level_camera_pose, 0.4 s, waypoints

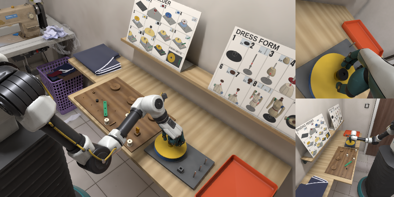R 172 843 680, -1 100 0, 93 0 -37, 41, tips 15 19 124, 23 75 125, 7 76 125, -10 40 66, -21 39 60. Base. Camera 919, 5 66 75, 100 -8 0
R543711420499600500593500463041t500500500i500500500m500500500r500500500l500500500 B500500500

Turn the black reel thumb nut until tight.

R543711420500600500585500552042t500500501
